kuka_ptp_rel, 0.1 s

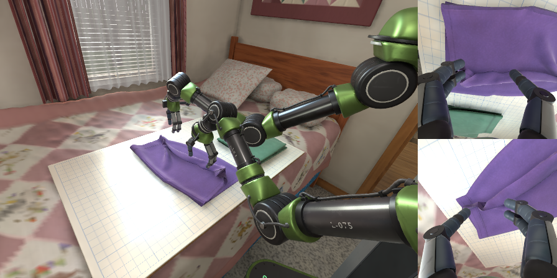R joints 5 45 69 -23 -81 -146, 752 -322 142, 0 0 -100, -75 66 0, 59, tips 0 -39 146, 12 37 147, -12 37 147. L joints -43 32 89 -16 -84 -158, 549 -169 122, 0 0 -100, 96 -29 0, 79, tips 0 49 146, 12 -47 147, -12 -47 147. Torso joints 472. Base. Camera 347 438 614, 24 -82 -53, -94 -33 9

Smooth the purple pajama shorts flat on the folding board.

R: PTP_REL {A1 -0.79, A2 -0.07, A3 -0.04, A4 -0.45, A5 -0.18, A6 0.70}
R: GRIP(59.6)
L: PTP_REL {A1 0.48, A2 -0.43, A3 0.77, A4 0.32, A5 -0.20, A6 -0.48}
L: GRIP(79.1)
L: SET_middle({middle_x 0.0, middle_y 1.4, middle_z 0.0})
